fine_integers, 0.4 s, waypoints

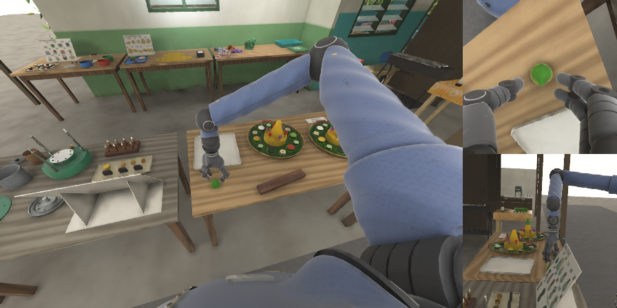R 634 -50 858, -1 0 -100, 57 82 0, 54, tips 0 -39 177, 15 37 178, -15 37 178. Base. Camera 131 -21 1551, 68 -16 -72, -23 -97 0
63365,-4990,85816,-9438,-29903,45,5367,0,-3907,17661,1517,3708,17792,-1517,3711,17827,0,0,0

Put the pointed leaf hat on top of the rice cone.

63482,-4721,81172,-9438,-29899,60,5257,0,-3713,17659,1517,3514,17790,-1517,3467,17825,-4,-6,-1
